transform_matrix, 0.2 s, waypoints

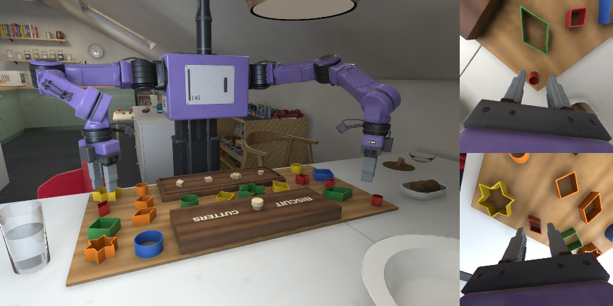R 417 -391 89, 0 1 -100, 74 68 0, 41. L 623 316 96, -1 0 -100, -58 82 0, 42. Base. Camera 1150 -332 366, -89 36 -27, 37 93 1
right matrix: -0.676 0.737 -0.003 0.417 0.737 0.676 0.006 -0.391 0.006 0.001 -1.000 0.089; gripper: 0.041
left matrix: -0.818 -0.575 -0.008 0.623 -0.575 0.818 0.000 0.316 0.007 0.004 -1.000 0.096; gripper: 0.042
base: 0.000 0.000 0.000

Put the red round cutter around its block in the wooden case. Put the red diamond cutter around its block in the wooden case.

right matrix: -0.637 0.771 -0.007 0.421 0.771 0.637 -0.002 -0.403 0.002 -0.007 -1.000 0.067
left matrix: -0.748 -0.664 -0.008 0.651 -0.664 0.748 -0.001 0.335 0.007 0.005 -1.000 0.070
